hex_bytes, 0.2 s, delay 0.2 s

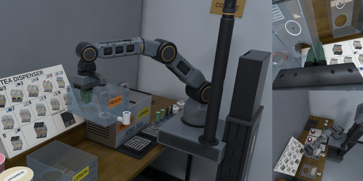R -173 425 1087, 0 100 0, -58 0 -82, 3. Base. Camera 733, 2 33 94, 100 -6 0

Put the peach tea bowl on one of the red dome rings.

77161E6267FC8007C3FF1800800800
